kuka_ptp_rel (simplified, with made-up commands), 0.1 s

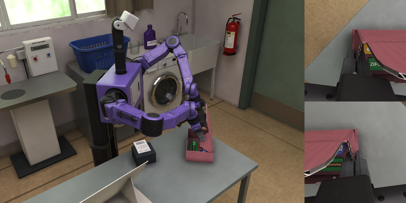R joints 96 38 73 110 -90 -80 91, 530 -95 972, 40 4 -92, 18 -98 4, 6. L joints 126 28 39 115 -87 -51 93, 523 132 973, 41 -1 -91, -12 -99 -4, 6. Torso joints 810. Base. Camera 533 -1328 1889, -20 85 -49, 98 21 -3

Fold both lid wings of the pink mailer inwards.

R: PTP_REL {A1 -1.32, A2 0.03, A3 -1.78, A4 3.16, A5 -8.21, A6 -1.72, A7 8.15}
R: GRIP(0.1)
L: PTP_REL {A1 -1.69, A2 -0.93, A3 -0.45, A4 2.88, A5 -8.91, A6 -4.52, A7 12.91}
L: GRIP(0.5)
